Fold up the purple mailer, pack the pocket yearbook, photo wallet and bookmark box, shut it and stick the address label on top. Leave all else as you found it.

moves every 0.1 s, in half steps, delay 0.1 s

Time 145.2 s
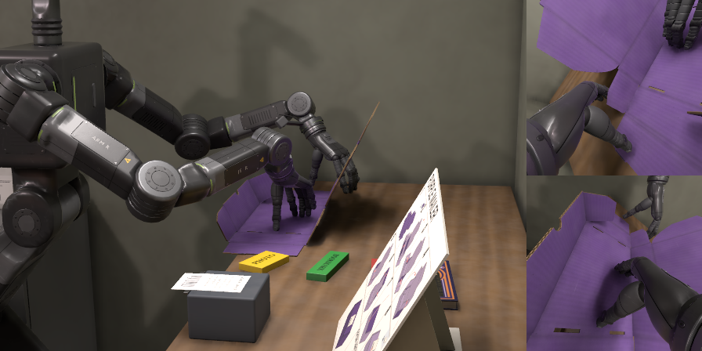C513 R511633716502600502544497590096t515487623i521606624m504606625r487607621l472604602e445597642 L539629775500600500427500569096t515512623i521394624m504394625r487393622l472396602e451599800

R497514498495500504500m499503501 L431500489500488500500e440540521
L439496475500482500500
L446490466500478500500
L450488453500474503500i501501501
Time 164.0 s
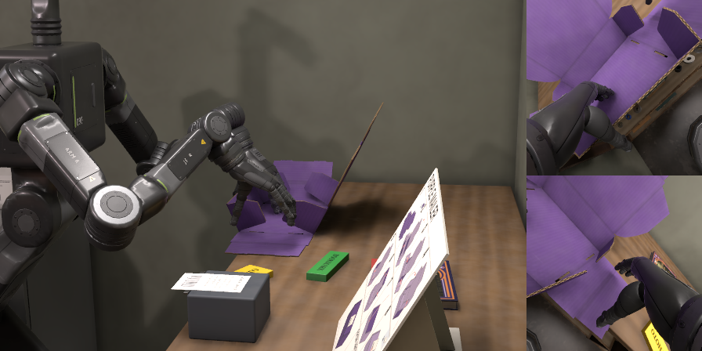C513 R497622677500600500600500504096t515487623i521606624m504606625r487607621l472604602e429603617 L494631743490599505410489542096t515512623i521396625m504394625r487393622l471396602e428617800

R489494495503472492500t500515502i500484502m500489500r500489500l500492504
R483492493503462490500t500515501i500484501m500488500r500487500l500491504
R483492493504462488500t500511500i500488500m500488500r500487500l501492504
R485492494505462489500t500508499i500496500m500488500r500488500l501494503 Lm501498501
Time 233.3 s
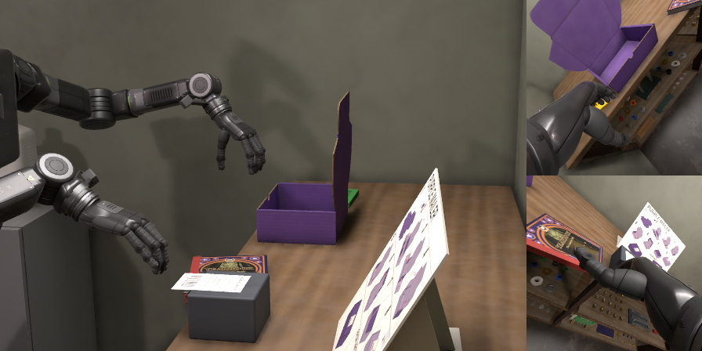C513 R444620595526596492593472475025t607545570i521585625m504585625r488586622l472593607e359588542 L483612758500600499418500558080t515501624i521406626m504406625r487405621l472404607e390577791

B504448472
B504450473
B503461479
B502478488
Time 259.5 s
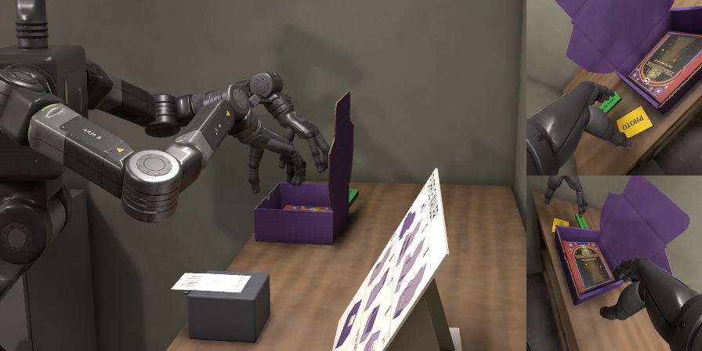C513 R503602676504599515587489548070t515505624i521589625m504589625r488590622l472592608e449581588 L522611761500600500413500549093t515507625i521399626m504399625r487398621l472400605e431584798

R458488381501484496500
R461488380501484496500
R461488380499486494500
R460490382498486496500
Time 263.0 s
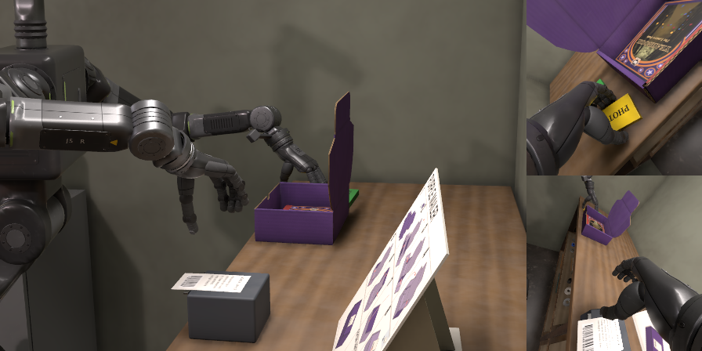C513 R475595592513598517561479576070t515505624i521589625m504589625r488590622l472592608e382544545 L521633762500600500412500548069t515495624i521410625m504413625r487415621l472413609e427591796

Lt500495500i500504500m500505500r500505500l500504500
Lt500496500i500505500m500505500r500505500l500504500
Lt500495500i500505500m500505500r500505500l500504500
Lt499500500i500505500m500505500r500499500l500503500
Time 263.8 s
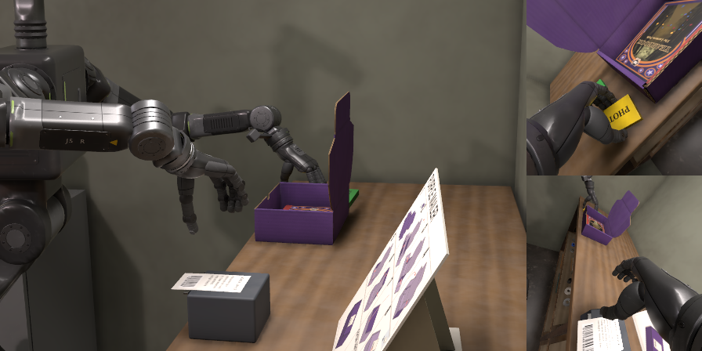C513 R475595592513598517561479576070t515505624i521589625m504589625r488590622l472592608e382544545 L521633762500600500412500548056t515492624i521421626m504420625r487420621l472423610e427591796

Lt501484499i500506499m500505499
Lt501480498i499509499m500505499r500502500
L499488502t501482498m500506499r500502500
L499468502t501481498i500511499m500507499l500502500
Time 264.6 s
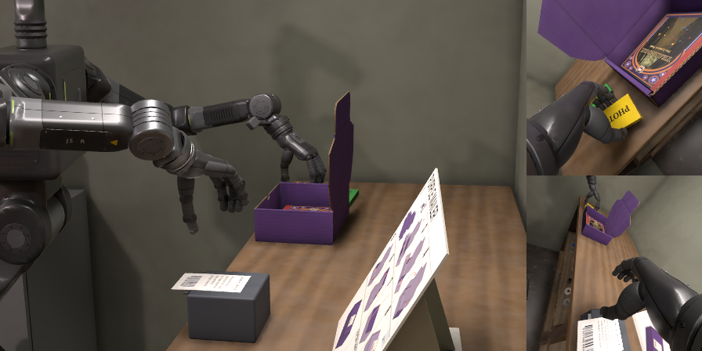C513 R475595592513598516561479576070t515505624i521589625m504589625r488590622l472592608e382544545 L521622762500600500412500548053t516489624i521421626m504421626r487421622l472426610e429588798

L499408502
L497450500
hold
L500498500
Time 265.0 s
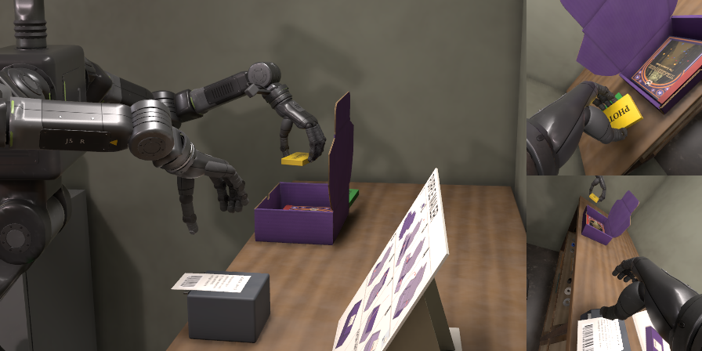C513 R475595591513598517561479576070t515505624i521589625m504589625r488590622l472592608e382544545 L521605762500600500412500548053t516489625i521421626m504421626r487421622l472426610e432582799

hold
L500498497500504500500
L498498476500516500500
L497498450500532500500
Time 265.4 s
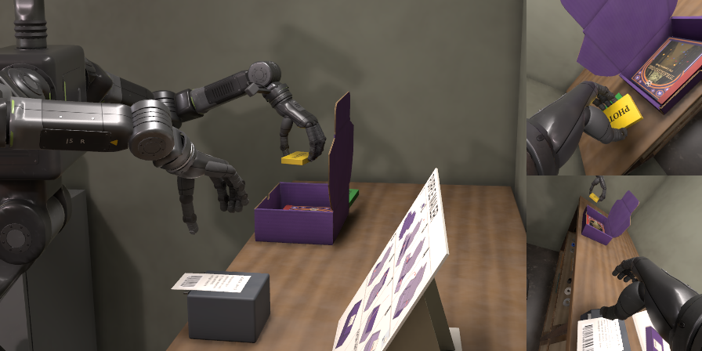C513 R475595592513598517561479576070t515505624i521589625m504589625r488590622l472592608e382544545 L521605762500600500413500549053t516489625i521421626m504421626r487421622l472426610e432582799

L497500433500540500500
L496500430500542500500
L497498433498542499500
L497496433498544499500
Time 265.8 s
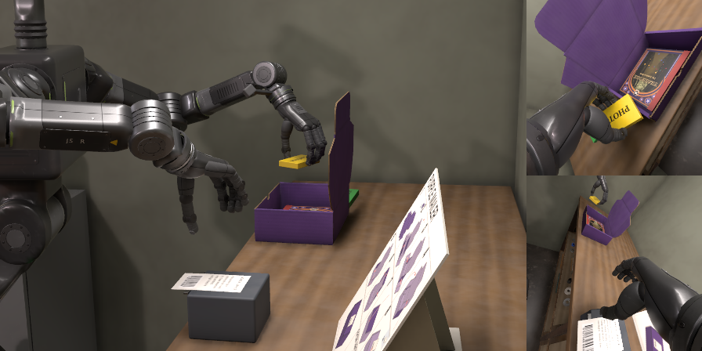C513 R475595592513598516561479576070t515505624i521589625m504589625r488590622l472592608e382544545 L521605750500600501427499568053t516489625i521421626m504421626r487421622l472426610e437583794

L494498434500542500500
L495498432500542500500
L495500432500542500500
L495498432500544500500
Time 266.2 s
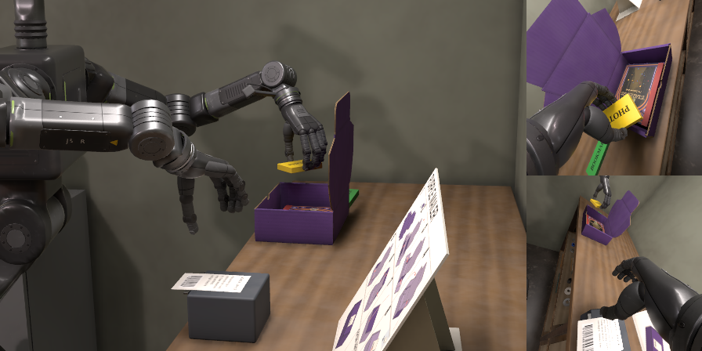C513 R475595591513598516561479576070t515505624i521589625m504589625r488590622l472592608e382544545 L520605737500600500449500586053t516489625i521421626m504421626r487421622l472426610e444583787

L495498432500542500500
L495498435500542500500
L494498434497542500500t499481498r501503500
L495498435498542499500
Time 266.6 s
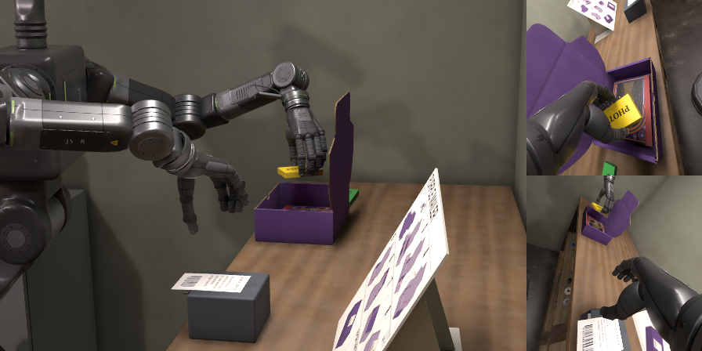C513 R475595591513598517561479576070t515505624i521589625m504589625r488590622l472592608e382544545 L519605723500600501477499597053t516489625i521421626m504421626r487421622l472426610e451582777

L495498432500542500500
L495498435500542500500
L494496434500542500500
L495496439500540500500
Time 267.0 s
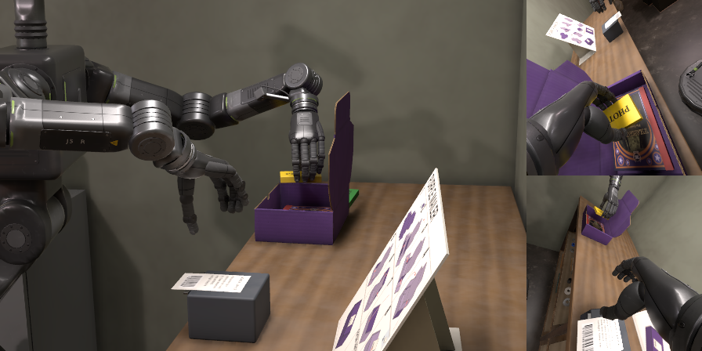C513 R475595591513598517561479576070t515505624i521589625m504589625r488590622l472592608e382544545 L519605710500600500506500600053t515489625i521422626m504421626r488421622l472426610e458579766

L497498460500526500500
L498498486
hold
hold
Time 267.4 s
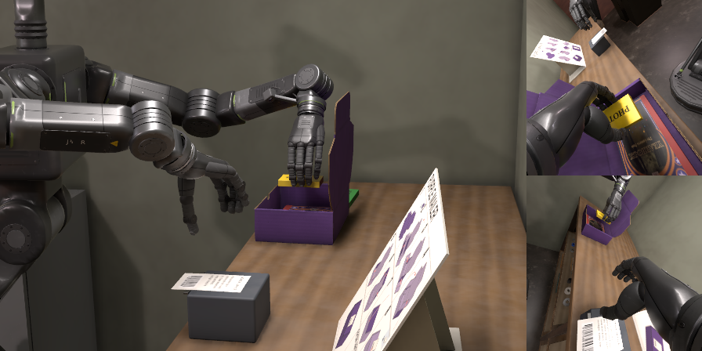C513 R475595591513598517562479576070t515505624i521589625m504589625r488590622l472592608e382544545 L518605701500600500524500597053t515489625i521422626m504421626r488421622l472426610e462576757

hold
L498534496
L498572493t501481498e491528499
L496598495
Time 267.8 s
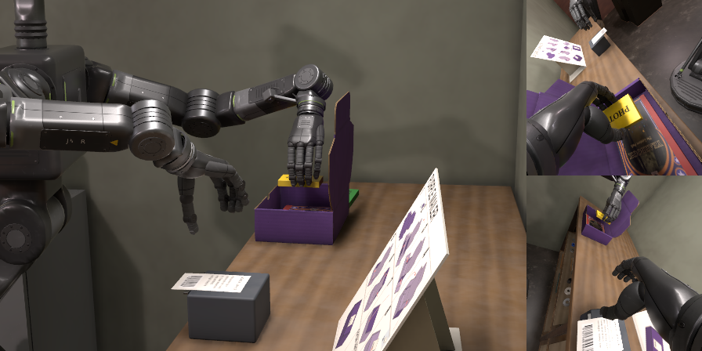C513 R475595591513598517561479576070t515505624i521589625m504589625r488590622l472592608e382544545 L518606701500600500524500597053t515489625i521422626m504421626r488421622l472426610e462577757

L499590502
L498572503
L499548502
L499522502
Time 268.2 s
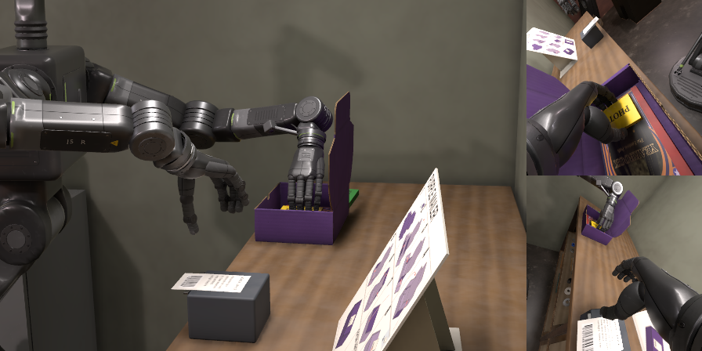C513 R475595591513598517561479576070t515505624i521589625m504589625r488590622l472592608e382544545 L518625700499600500524500597053t515489625i521422626m504421626r488421622l472426610e459584756

hold
hold
hold
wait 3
L498498503
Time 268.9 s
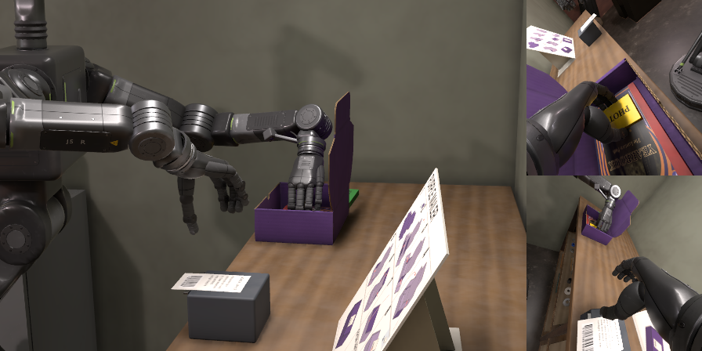C513 R475595591513598517561479576070t515505624i521589625m504589625r488590622l472592608e382544545 L518628700500600500524500597053t515489625i521422626m504421626r488421622l472426610e459585755

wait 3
Lt500490499i499505499m501503499r500501500
Lt501500500i500501500m500501500r500501500
Lt500501500i500499500m500499500r500499500l500499500
Lt500501500i500498500m500498500r500498500l500498500
Lt500501500i500497500m500497500r500497500l500497500
Lt500502500i500497500m500497500r500496500l500496500
Lt499507500i500491500m500491500r500490500l500487500
Lt499505500
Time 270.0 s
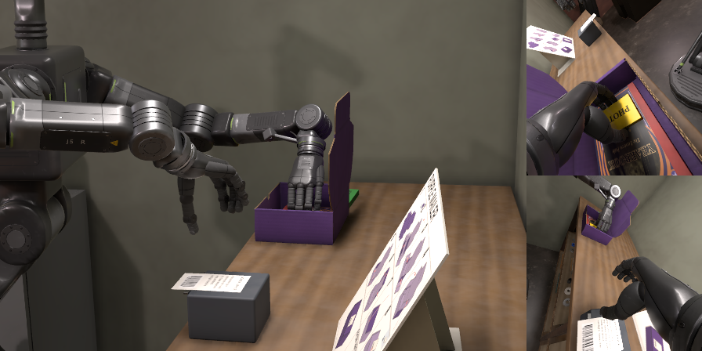C513 R475595591513598517561479576070t515505624i521589625m504589625r488590622l472592608e382544545 L518628701500600500524500597059t516492625i521418626m504418626r488419622l472423610e459585756

L499498502t499502500l501491499
Lt500499500l500496499
L499474502
L499432502
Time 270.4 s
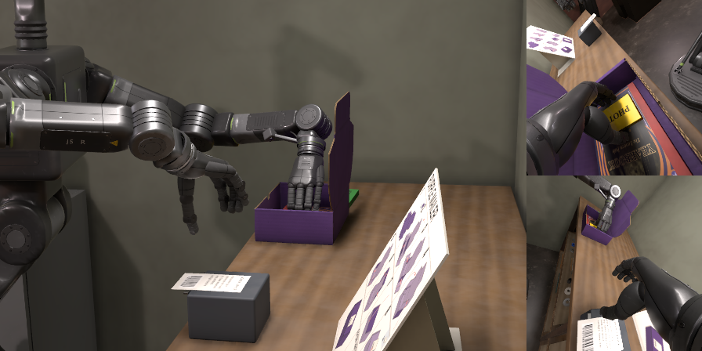C513 R475595591513598517561479576070t515505624i521589625m504589625r488590622l472592608e382544545 L518628701500600500524500597071t515496625i521410626m504411626r488410622l473411609e459585755

L499394502
L498382503
L496408502
L499448502
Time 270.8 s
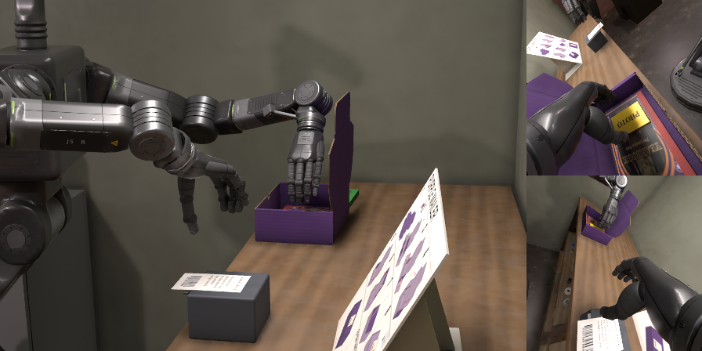C513 R475595591513598517561479576070t515505624i521589625m504589625r488590622l472592608e382544545 L518611701500600500524500597070t515496625i521410626m504411626r488410622l472409609e461579757

hold
hold
hold
L500500534500484500500t500503500i500497500m500497500r500497500l500497499
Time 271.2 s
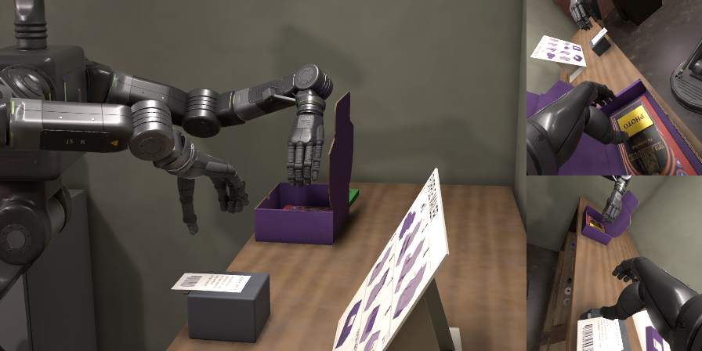C513 R475595591513598517561479576070t515505624i521589625m504589625r488590622l472592608e382544545 L518605701500600500524500597070t515496625i521410626m504411626r488410622l472409609e462577757

L502500568500470500500
R498496503 L504500592500460500500e467514580
L504498592498460499500
L504496590500460500500
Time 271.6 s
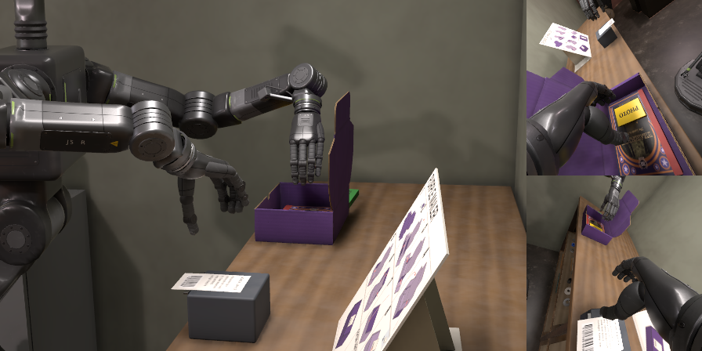C513 R475595591513598517561479576070t515505624i521589625m504589625r488590622l472592608e382544545 L519605711500600500508500600075t515498625i521408626m504408626r488407622l472406608e458579766

L504494587500460500500
L506490586500460500500
L510490584500460500500
L512490585500460500500
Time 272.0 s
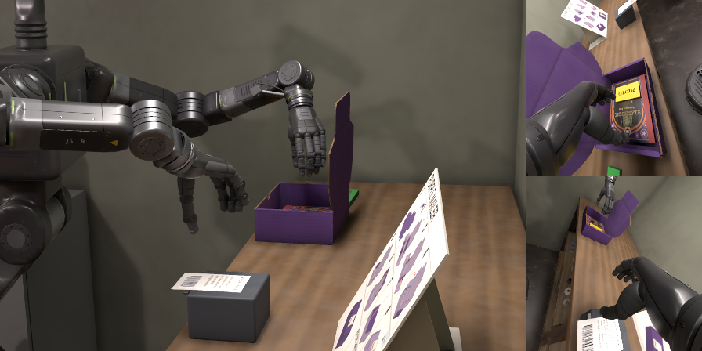C513 R475595591513598517561479576070t515505624i521589625m504589625r488590622l472592608e382544545 L520604728500600500481500598076t515498625i521408626m504408626r488407622l472406607e451580779

L513492581500460500500
L518494577500460500500
L520494571500460500500
L525496568501460498500
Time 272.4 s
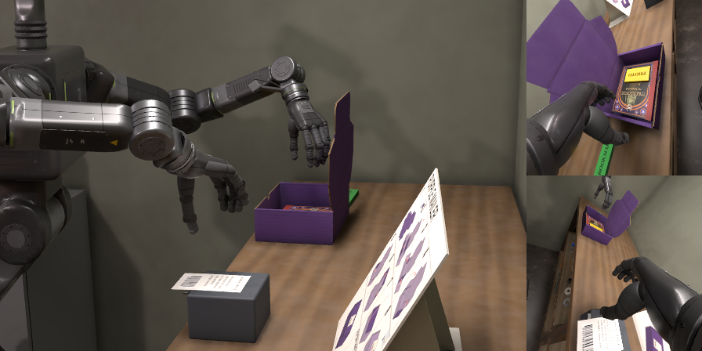C513 R475595591513598517561479576070t515505624i521589625m504589625r488590622l472592608e382544545 L523603744500600500454500589076t515498625i521408626m504408626r488407622l472406607e446580787

L527498564501460498500
L534502559500460500500
L538504553500460500500
L544508545500460500500
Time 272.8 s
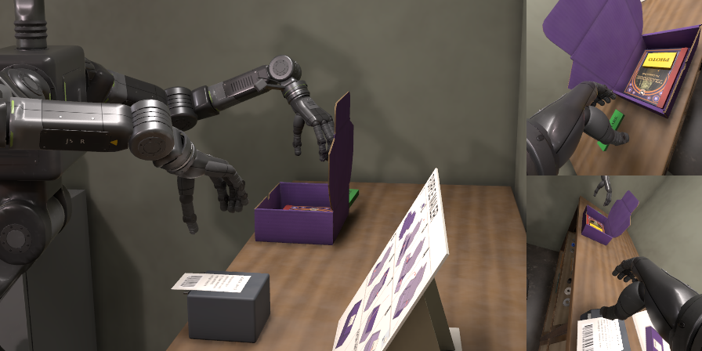C513 R475595591513598517561479576070t515505624i521589625m504589625r488590622l472592608e382544545 L529603756500600500432500573076t515498625i521408626m504408626r488407622l472406607e443579790

L550512537501460498500
L556518528501460498500
L562524520501460498500
L569528511500460500500
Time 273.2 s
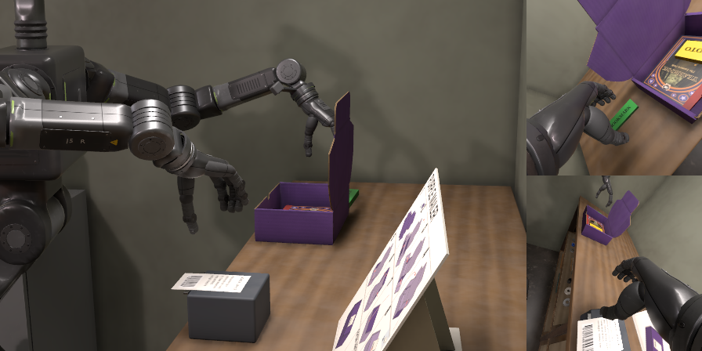C513 R475595592513598516561479576070t515505624i521589625m504589625r488590622l472592608e382544545 L539605764500600500415500552076t515498625i521408626m504408626r488407622l472406607e446578788

L569532503500462500500
L547522500501476498500
L520510500
hold
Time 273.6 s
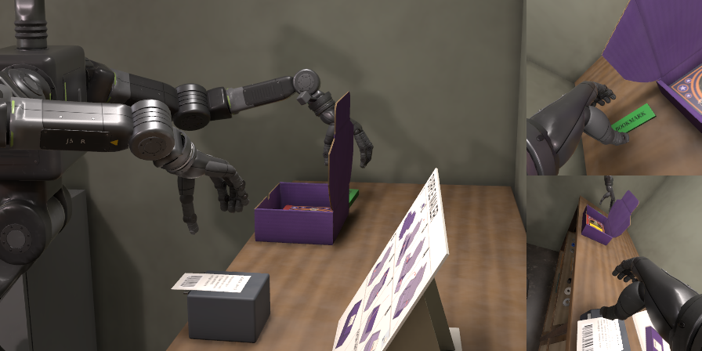C513 R475595591513598516562479576070t515505624i521589625m504589625r488590622l472592608e382544545 L551611765499600499405500530076t515498625i521408626m504408626r488407622l472406607e453576779

hold
hold
L499532504500498500500t500496500i500504500m500505500r500504500l500505502
L500566507
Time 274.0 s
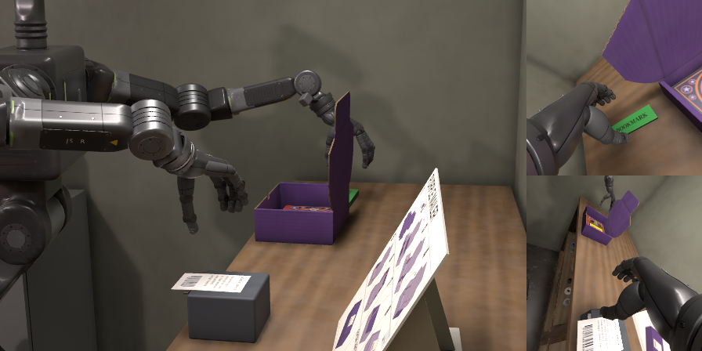C513 R475595592513598516561479576070t515505624i521589625m504589625r488590622l472592608e382544545 L551611765500600500404500529076t515498625i521408626m504408626r488407622l472406607e453576779

L499586509t500496500m500505500r500504500
L500580510t500496500i500504500m500505500r500504500l500505500
L500568507t500496500i500504500m500505500r500504500
L498556503500498500500t500496500i500504500m500505500r500504500l500503500
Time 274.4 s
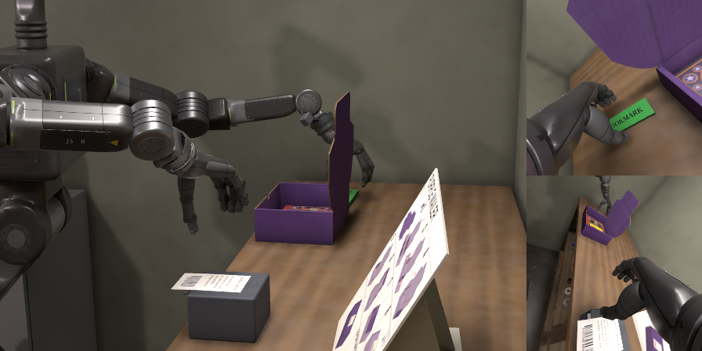C513 R475595591513598517561479576070t515505624i521589625m504589625r488590622l472592608e382544545 L552625767500600500404500529067t515494625i521412626m504413626r488412622l472412610e452581777

L498530499t500496500i500504500m500505500r500504500l500504500
Lt500496500i500504500m500505500r500505500l500505500
L499498502t500496500i500504500m500505500r500505500
Lt500496500i500505500m500506500r500505500l500504500
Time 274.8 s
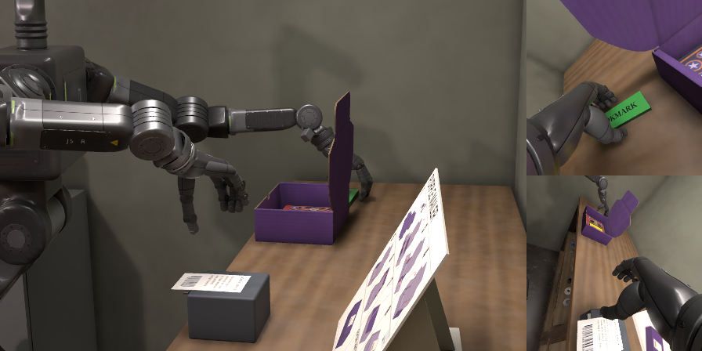C513 R475595591513598517561479576070t515505624i521589625m504589625r488590622l472592608e382544545 L552633767500600500404500528056t515490625i521417626m504420626r488417622l472418609e452583775

Lt500496500i500505500m500506500r500505500l500505500
Lt500496500i500505500m500506500r500505500l500505500
Lt500496500i500506500m500506500r500505500l500505500
Lt500496500i500506500m500506500r500506500l500505500
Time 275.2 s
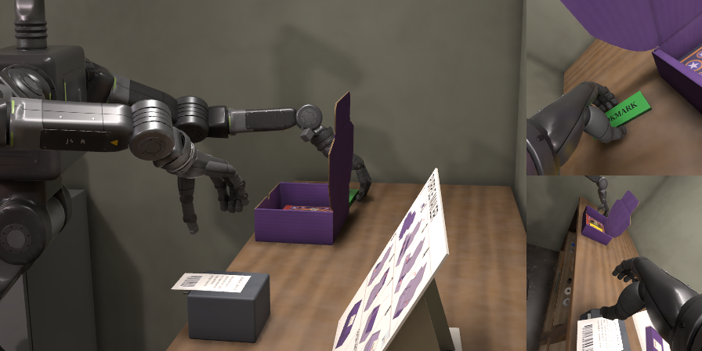C513 R475595591513598517561479576070t515505624i521589625m504589625r488590622l472592608e382544545 L552633767500600500404500528045t515485625i521423626m504427626r488423622l472424609e452583775

Lt500495500i500506500m500506500r500506500l500505500
Lt500500499i500506500m500501500r500506500l500505500
Li500506500m500500499r500506500l500505500
Li500506500r500506500l500505500
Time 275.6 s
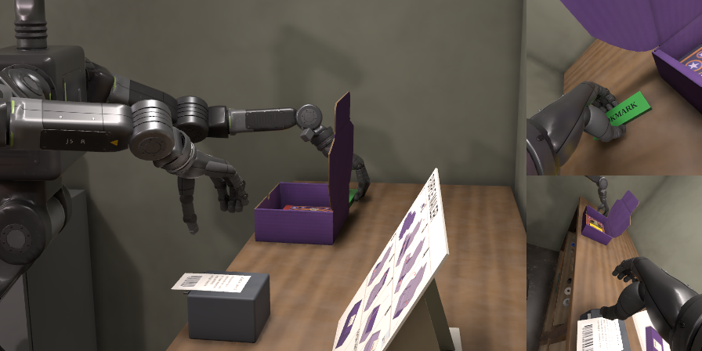C513 R475595591513598517561479576070t515505624i521589625m504589625r488590622l472592608e382544545 L552633767500600500404500528038t515483625i521430626m504431626r488430622l472430609e452583775

Lt500494500i500502499m500503499r500506500l500505500
Lt501485499i500503499m500505499r500502499
Lt501478497i500506498m500506499r500502499
L499488502i500508498r500503499e499492509
